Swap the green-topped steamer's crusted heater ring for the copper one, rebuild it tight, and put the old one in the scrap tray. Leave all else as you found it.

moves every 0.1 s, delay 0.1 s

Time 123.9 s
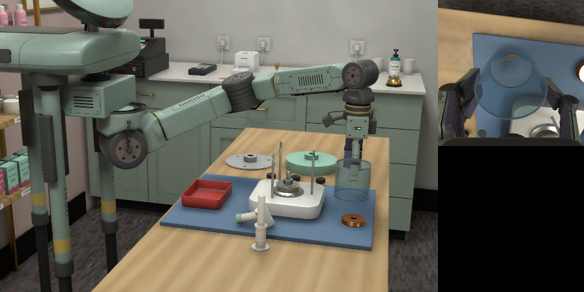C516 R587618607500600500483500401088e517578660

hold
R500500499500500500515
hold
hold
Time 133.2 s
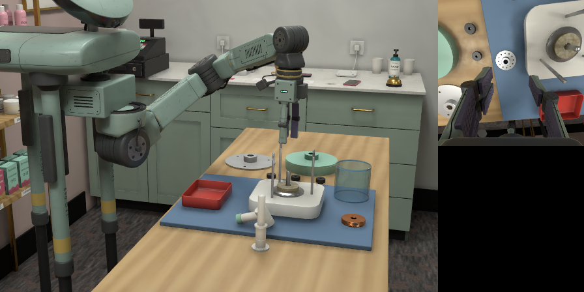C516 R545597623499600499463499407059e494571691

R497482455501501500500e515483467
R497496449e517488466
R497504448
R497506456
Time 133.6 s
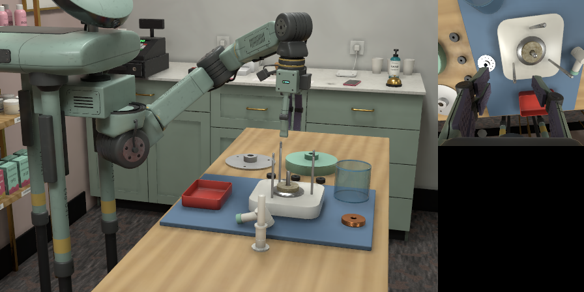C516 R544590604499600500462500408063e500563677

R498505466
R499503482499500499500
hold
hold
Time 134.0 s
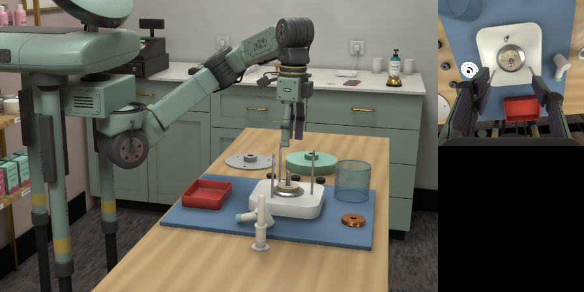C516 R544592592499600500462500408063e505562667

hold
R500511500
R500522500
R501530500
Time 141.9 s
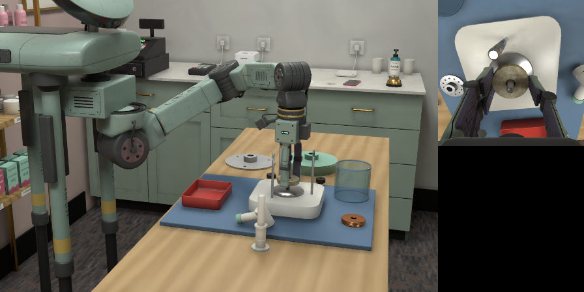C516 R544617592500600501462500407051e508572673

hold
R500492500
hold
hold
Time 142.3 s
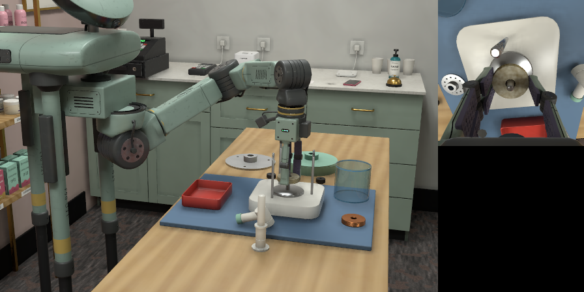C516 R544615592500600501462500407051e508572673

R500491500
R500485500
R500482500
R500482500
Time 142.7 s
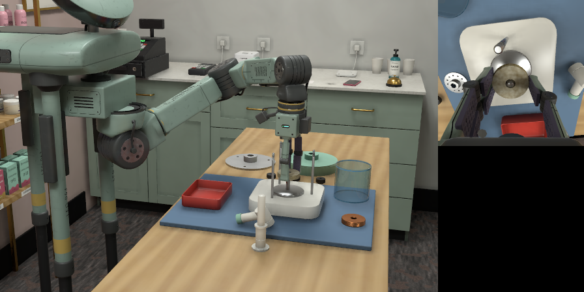C516 R544612592500600500462500408051e507571673

R500482500
R500482500
R500485500
R500491500
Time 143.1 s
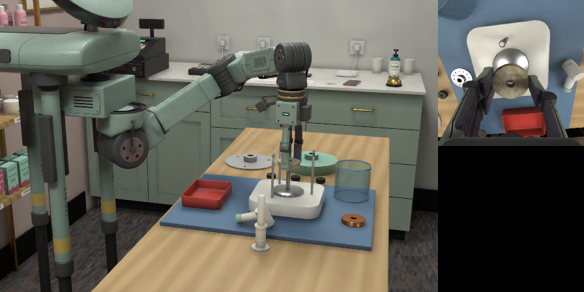C516 R544605592500600500462500407051e507568671

R500491500
R500489500
R500486500
R499486500
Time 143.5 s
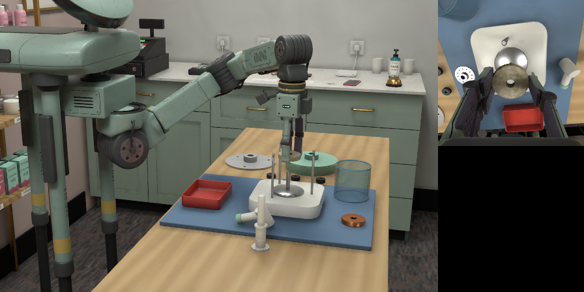C516 R544601592500600500462500407051e506566670

R499487500
R500486500
R498483500
R494481501
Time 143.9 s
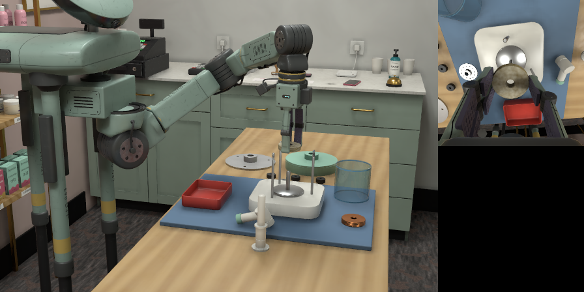C516 R544595592500600500462500408051e505564669

R480482503500499500500e489487505
R466486505500498500500e490494512
R454496506500497500500e494505517
R451509507500497501500
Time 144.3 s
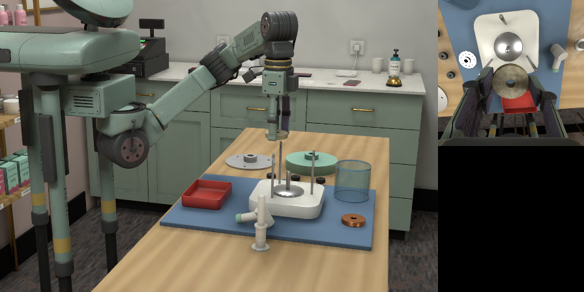C516 R533588594501600500464501407051e502560670

R452520507500497501500
R454526507500497501500
R456532506500497501500
R460535506500497501500e492508517
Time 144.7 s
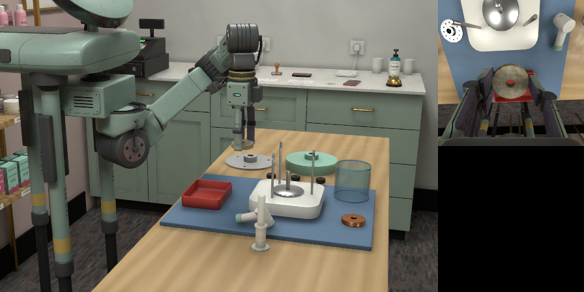C516 R513597596501600500468501405051e498563680

R462539505e492507516
R465540505500498501500e496510513
R473534504e508521507
R481526503500499501500e512523503
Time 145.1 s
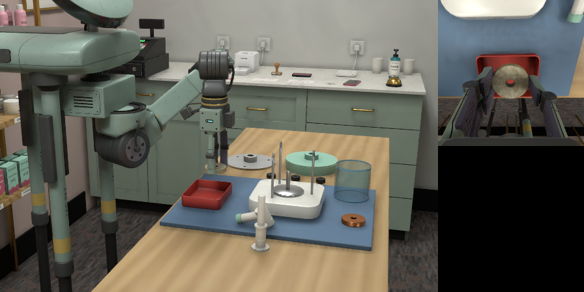C516 R497613598501600501471501404051e495567686

R490515501e508514501
R496504500
R499500500
hold
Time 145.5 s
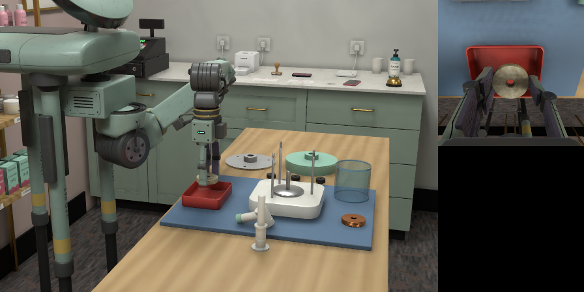C516 R494619599500600501472501404051e499573687

R500501501
R499509504
R499517507
R499524507
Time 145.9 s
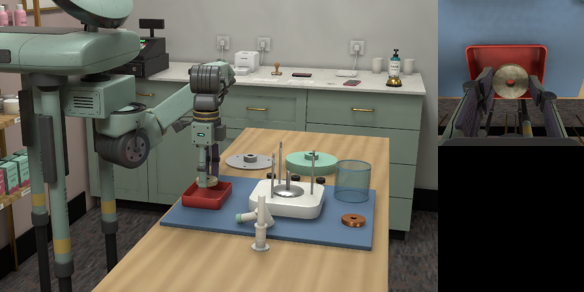C516 R493621600500600501472501404051e498574688

R499526504
R500520502
R500512501
R500505500
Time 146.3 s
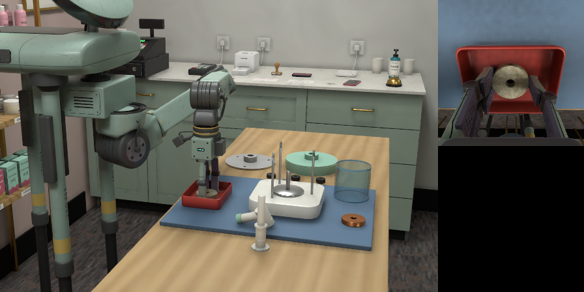C516 R493631601500600501472501404051e499579690

hold
hold
R500502500500499500512
hold
hold
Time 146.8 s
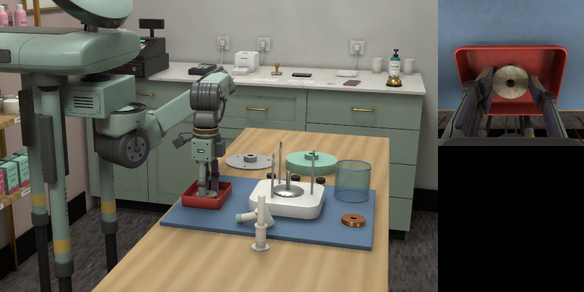C516 R493631601500600500472500404052e499580691

R500501499
hold
hold
hold
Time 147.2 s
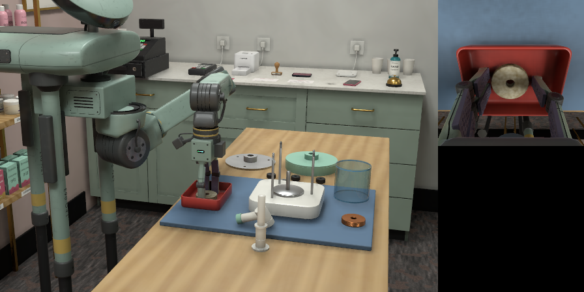C516 R493631601500600500472500404064e499580691

hold
R500488500
R501475500e496488498
R504462498e496483495
R509455496e498482491
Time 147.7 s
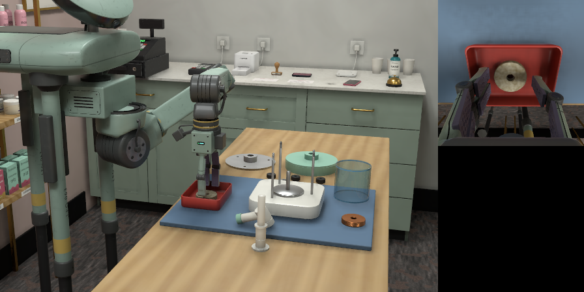C516 R493624601500600500473500404064e498577690

R517454492500501501500e501482486
R526456489e505483482
R533461486500501500500e508484478
R538465484e510486475
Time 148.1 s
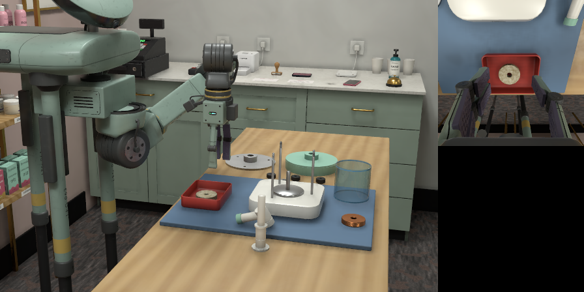C516 R502605598499600500472500404064e498570685

R542470482500501500500e511488472
R545474481e512490470
R547479480500502499500e513492469
R548484480
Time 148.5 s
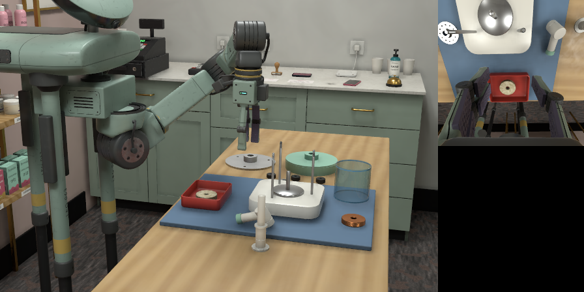C516 R520592590499600500470500405064e503565674

R550488479
R550493478500501499500
R551498478500502499500
R551504478
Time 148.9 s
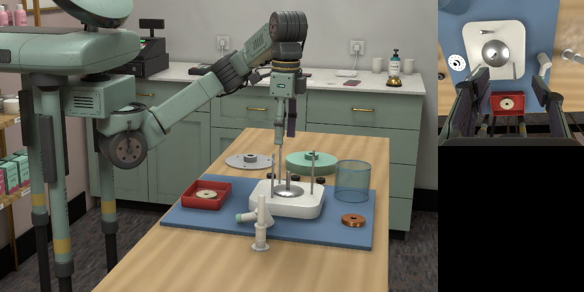C516 R541588582498600500468500405064e509564659

R551510479500501498500
R548517480500501498500
R546525481
R542532482500501499500
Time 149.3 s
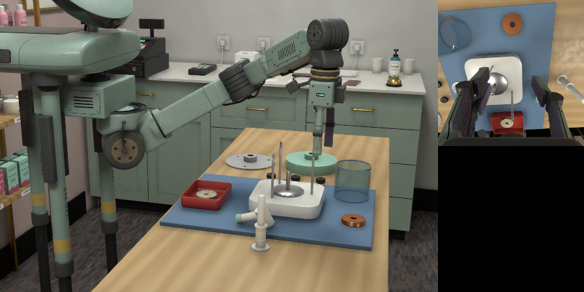C516 R561592573499600500466500406064e515567643

R536538485
R531545487500501499500
R523551491
R515552494
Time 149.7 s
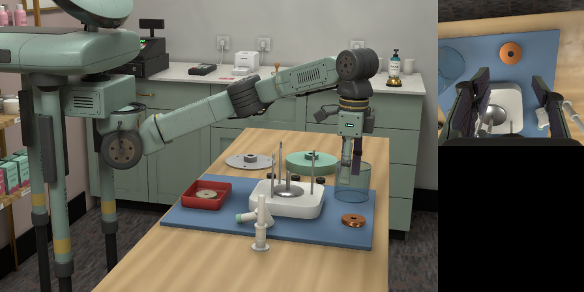C516 R576609567498600501465500406064e520575632

R508545496
R504535498
R502519500499500499500
hold
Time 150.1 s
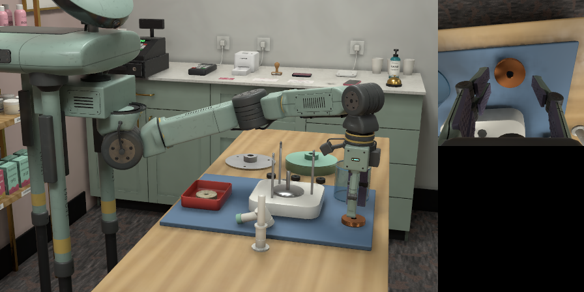C516 R579626566499600501465500406064e523584633

hold
hold
R500506500
R500511500
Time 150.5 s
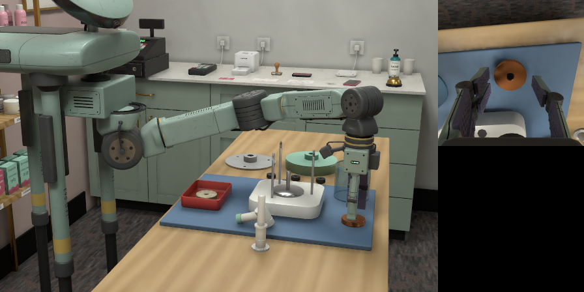C516 R579627566500600500465500406064e523585634

R500512500
R500509500
R500505501
hold
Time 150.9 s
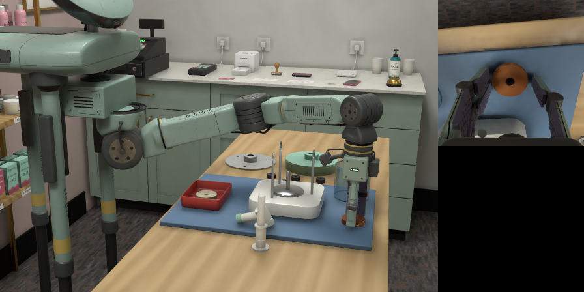C516 R579631566500600500465500406064e524588636

hold
R500500500500500500476
hold
hold
hold
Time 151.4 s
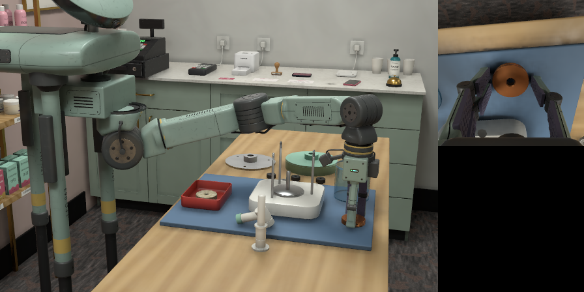C516 R579632566500600500465500406058e524588636

hold
hold
hold
hold
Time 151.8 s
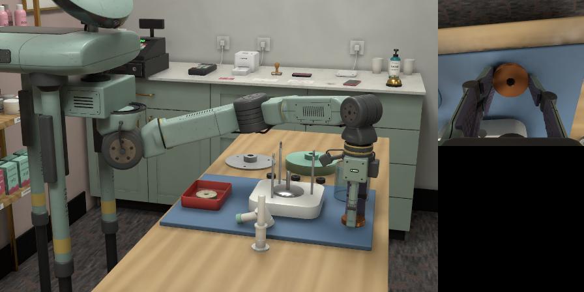C516 R579632566500600500465500406052e524588636

hold
hold
R500487500
R498472501
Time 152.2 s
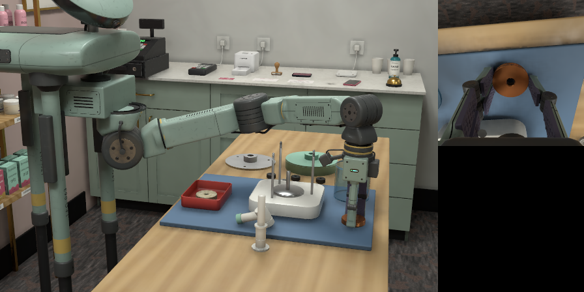C516 R579632566500600500465500406051e524588636

R494457503
R490450507
R486448510501501500500
R482450514
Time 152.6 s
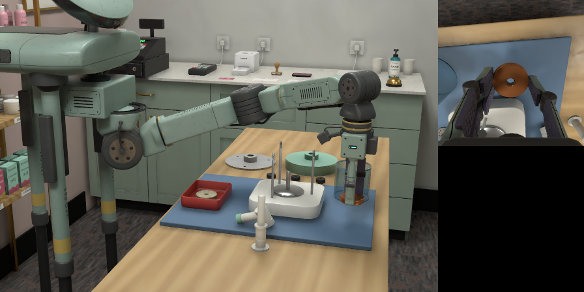C516 R577616568500600500465500406051e522580635

R476453518500501500500
R472459521
R467465525e486479531
R463473528500501501500
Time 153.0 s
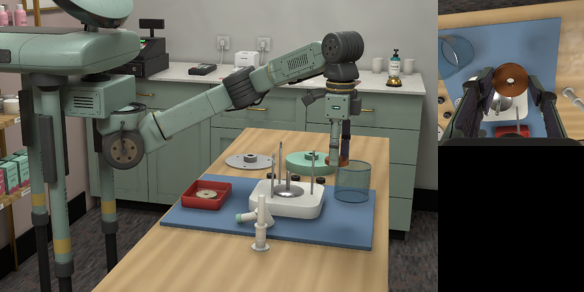C516 R567596575501600500464500407051e517570642

R459486532
R459498532500501501500
R466507526
R475511519501501502500
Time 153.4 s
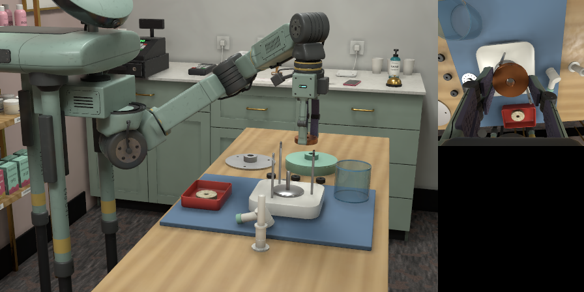C516 R550589587502600500462500407051e510565660

R487509510
hold
R500501500
hold
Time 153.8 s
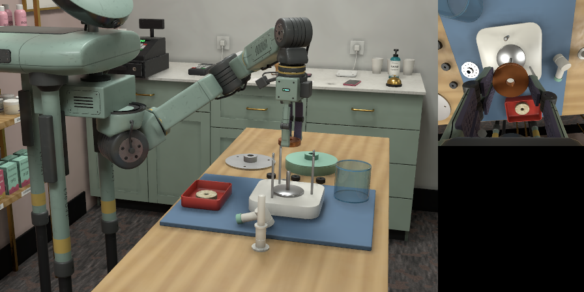C516 R543592592500600500462500408051e508567667

R500502500
R500512500
R500523500499500500500
R501532501
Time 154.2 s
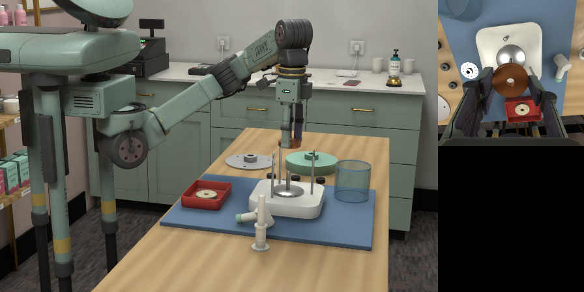C516 R543594592500600501462500408051e509568667

R501534501e502514510
R500529500
R500521500
R500515500
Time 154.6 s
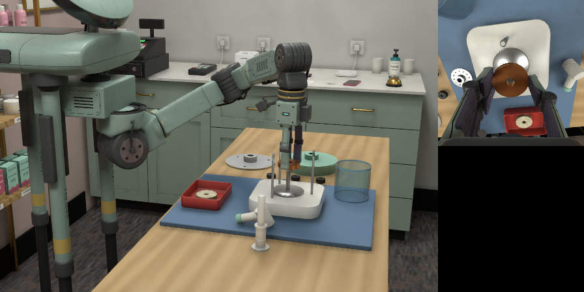C516 R544607593500600500462500408051e510574671

R500513500
R499512500
R500512500
R500512500
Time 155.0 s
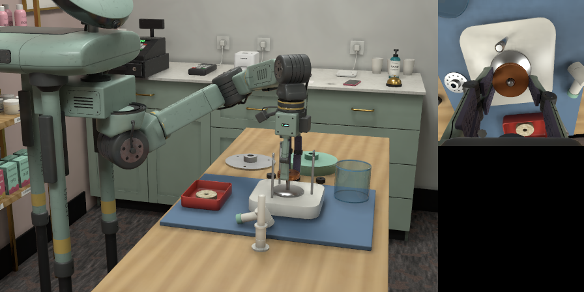C516 R543613592500600500462500408051e510577673

R500512500
R500513500
R500514500
R500509500
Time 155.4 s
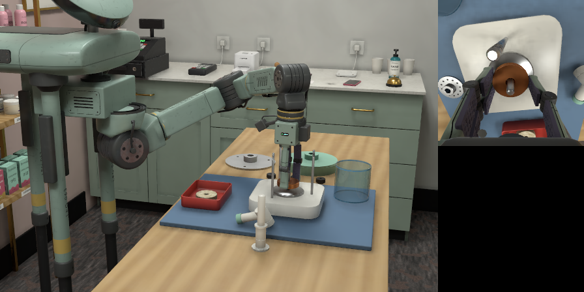C516 R544619592500600500462500408051e511580674

hold
hold
R500501500500500500513
hold
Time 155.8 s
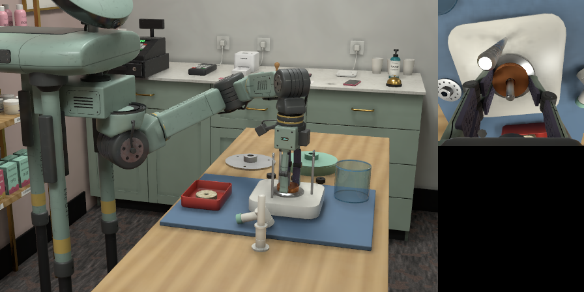C516 R543621592500600500462500408051e511581674

hold
hold
hold
hold
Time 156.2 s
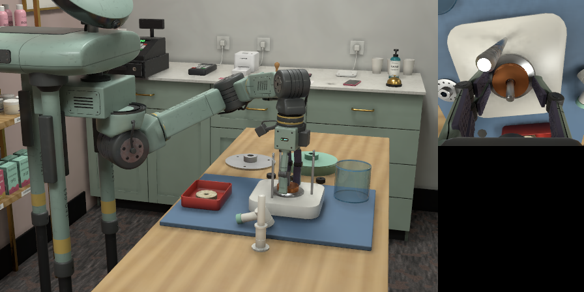C516 R543621592500600500462500408065e511581674

hold
R500500500
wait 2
R500489500
R500476500
R500467500
R500463500
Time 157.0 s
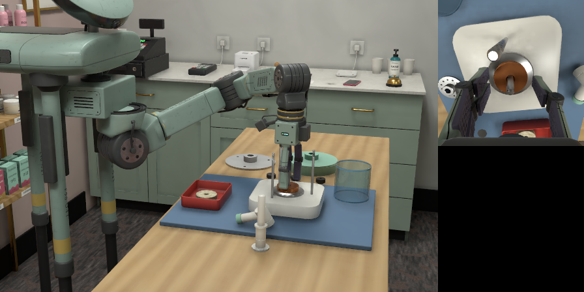C516 R544616593500600500462500408065e511579674

R500461500
R500461500
R500464501
R500467506500500500471
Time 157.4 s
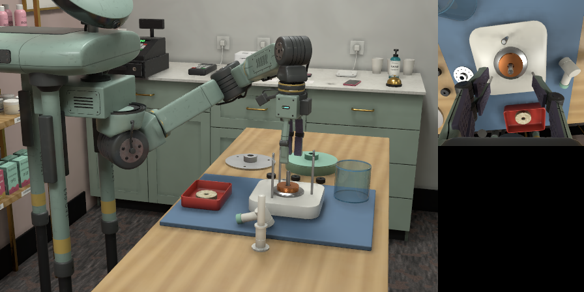C516 R544600593500600499462499408065e509572670

R501474520e490487507
R502480536500499500500
R503493546
R504507549501499500500
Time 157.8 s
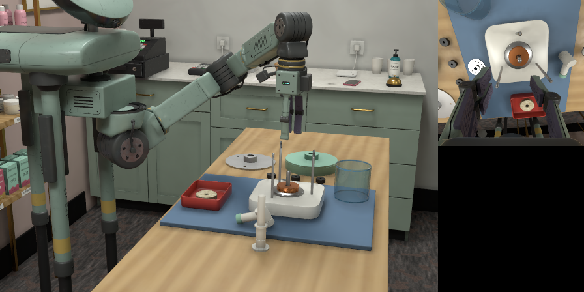C516 R544588601500600499462499407054e505566672

R504521545
R502531539e481514534
R502541532e478511532
R501545524500499500500e484515526
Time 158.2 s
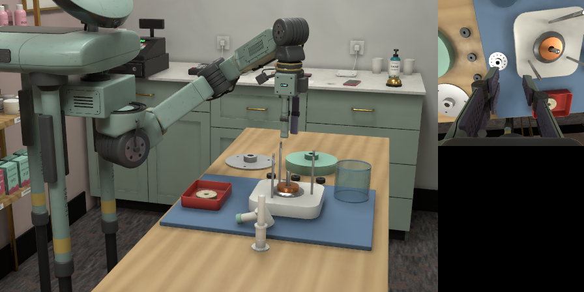C516 R545596620500600500463500407036e498573687

R501550516e492524521
R501550510e497526516
R501543505e498520511
R500532502e500517507
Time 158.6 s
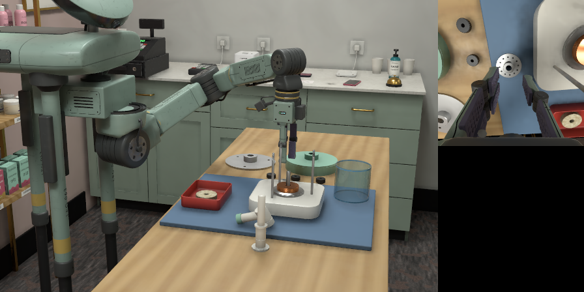C516 R545616627500600500464500407036e494581697

R500517501e500509503
hold
hold
hold
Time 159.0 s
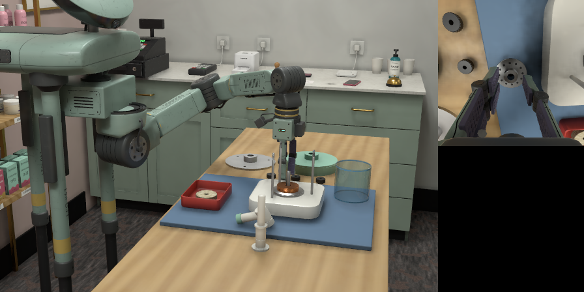C516 R546625628500600500464500407036e493586699

R500507500
R500514500
R499515500
R499511500
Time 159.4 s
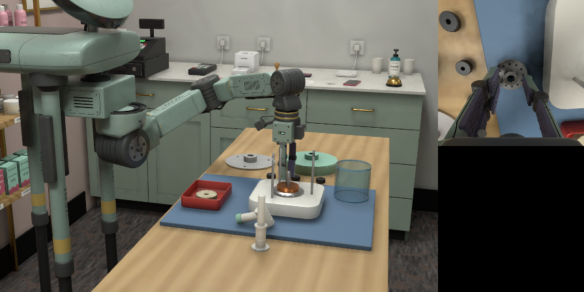C516 R546628628500600500464500407036e493587699

R500506500
hold
hold
R500500500500500500476
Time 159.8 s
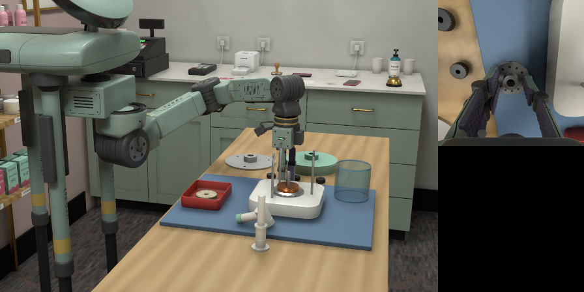C516 R545631628500600500464500407036e493589700

hold
hold
hold
hold
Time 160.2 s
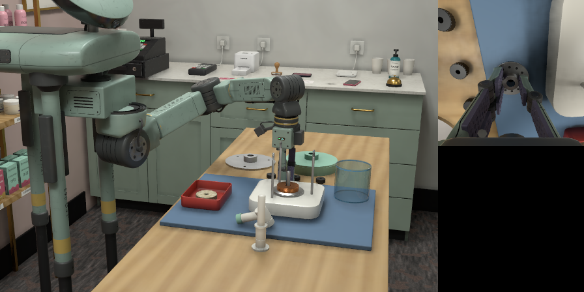C516 R545631628500600500464500407022e493589700

hold
hold
hold
hold
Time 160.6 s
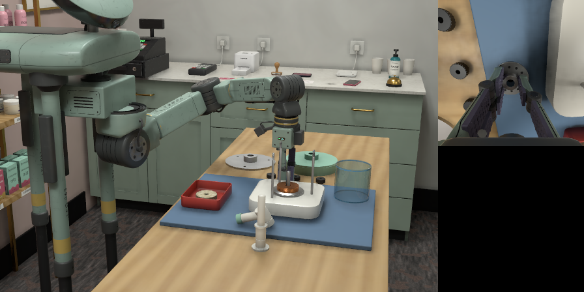C516 R545631628500600500464500407021e493589700

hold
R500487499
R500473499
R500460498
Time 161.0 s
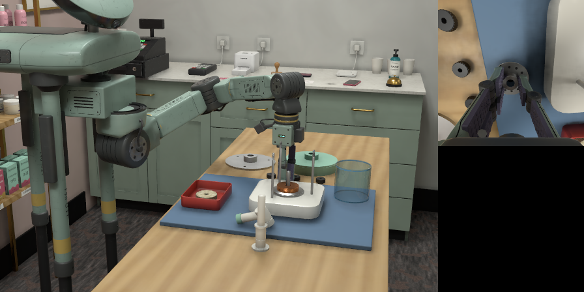C516 R545627628500600500464500407021e493588699

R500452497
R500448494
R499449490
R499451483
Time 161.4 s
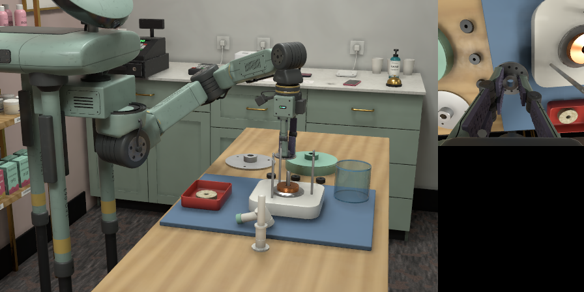C516 R545607626500600499464500407021e494578695

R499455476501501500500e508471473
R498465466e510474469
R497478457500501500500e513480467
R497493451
